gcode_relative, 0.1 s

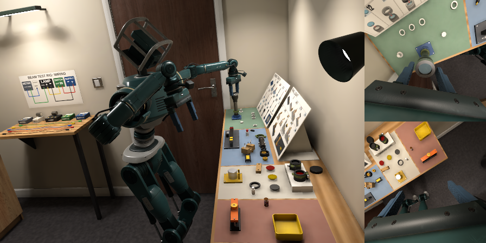R 355 -308 362, 28 -4 -96, -14 -99 0, 110. L 322 704 191, -1 0 -100, -45 -90 0, 55. Base. Camera 736 -1219 723, -38 86 -34, 93 35 -14

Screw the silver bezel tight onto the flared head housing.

G4 P0
